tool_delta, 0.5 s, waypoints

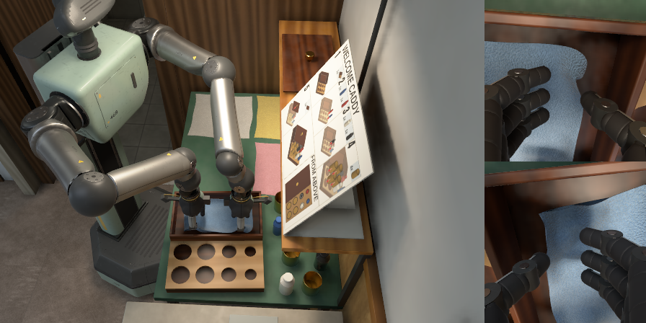R -159 1198 709, 0 100 2, 1 -2 100, 29, tips 0 -24 145, 23 22 147, 0 23 146, -23 22 147. L -8 1203 705, -2 100 1, 0 1 -100, 29, tips 0 24 145, 23 -22 147, 0 -23 147, -23 -22 147. Base. Camera 2065, 0 78 62, 100 0 0

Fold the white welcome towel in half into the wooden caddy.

R501528391500500500501t500499500i500499500m500499500r500500500 L500474391500500500501t500500500i500501500m500500500r500500500 B500500500
